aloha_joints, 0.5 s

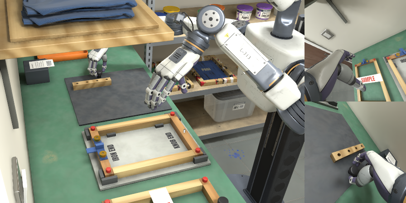R joints 73 62 -77 45 118 -60 -59, 616 -569 41, 0 0 -100, 86 50 0, 42, tips 15 18 124, 24 75 125, 6 75 126, -10 40 66, -21 40 59. L joints 111 41 -72 84 71 -102 50, 611 255 412, 0 0 -100, -97 -24 0, 96, tips 15 12 123, 21 -106 124, 4 -106 125, -13 -107 122, -28 -104 102. Torso joints 628. Base. Camera 946 982 924, -31 -77 -56, -94 35 5
[1.932, 0.720, -1.250, 1.466, 1.243, -1.775, 0.876, 1.00, 0.015, 0.012, 0.123, 0.021, -0.106, 0.124, 0.004, -0.106, 0.125, -0.013, -0.107, 0.122, -0.028, -0.104, 0.102, 1.268, 1.084, -1.351, 0.777, 2.052, -1.048, -1.030, 0.44, 0.015, 0.018, 0.124, 0.024, 0.075, 0.125, 0.006, 0.075, 0.126, -0.010, 0.040, 0.066, -0.021, 0.040, 0.059, 0.628, 0.000, 0.000, 0.000]

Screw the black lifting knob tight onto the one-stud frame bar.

[1.932, 0.720, -1.250, 1.466, 1.243, -1.775, 0.876, 1.00, 0.015, 0.012, 0.123, 0.021, -0.106, 0.124, 0.004, -0.106, 0.125, -0.013, -0.107, 0.122, -0.028, -0.104, 0.102, 1.269, 1.085, -1.351, 0.777, 2.051, -1.048, -1.030, 0.26, 0.015, 0.025, 0.124, 0.024, 0.065, 0.125, 0.006, 0.065, 0.126, -0.010, 0.040, 0.066, -0.021, 0.040, 0.059, 0.628, 0.000, 0.000, 0.000]
